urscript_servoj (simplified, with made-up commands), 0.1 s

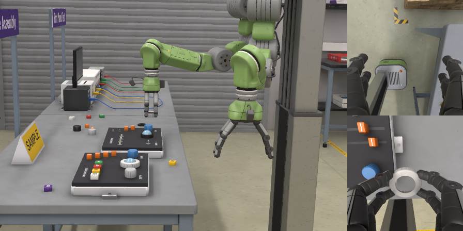R joints -19 -19 74 49 131 132 -119, 464 -65 98, 0 -1 -100, -1 -100 1, 37, tips 20 -25 145, 18 28 145, -18 27 145, -18 -26 145. L joints 73 -9 69 49 127 140 -129, 213 616 127, 0 0 -100, 100 -5 0, 126, tips 18 74 147, 18 -74 147, -18 -74 147, -18 74 147. Torso joints 810. Base. Camera 487 2004 518, -5 -98 -20, -100 5 2
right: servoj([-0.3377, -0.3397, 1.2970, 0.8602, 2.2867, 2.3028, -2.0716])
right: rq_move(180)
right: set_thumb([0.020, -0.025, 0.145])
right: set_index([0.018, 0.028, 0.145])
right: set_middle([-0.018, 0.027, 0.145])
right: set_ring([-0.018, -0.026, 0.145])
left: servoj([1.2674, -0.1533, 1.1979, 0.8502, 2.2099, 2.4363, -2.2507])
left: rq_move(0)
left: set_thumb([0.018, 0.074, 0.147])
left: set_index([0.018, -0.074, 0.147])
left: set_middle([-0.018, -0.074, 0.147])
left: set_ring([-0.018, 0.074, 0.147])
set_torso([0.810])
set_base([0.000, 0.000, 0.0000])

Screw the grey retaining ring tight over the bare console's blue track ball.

right: servoj([-0.4699, -0.1892, 1.2194, 0.7690, 2.3243, 2.2595, -2.1184])
right: rq_move(210)
right: set_thumb([0.017, 0.018, 0.120])
right: set_index([0.019, -0.030, 0.104])
right: set_middle([-0.017, -0.030, 0.105])
right: set_ring([-0.017, 0.030, 0.105])
left: servoj([1.2686, -0.1542, 1.1991, 0.8501, 2.2100, 2.4374, -2.2524])
set_base([0.000, 0.000, -0.0001])
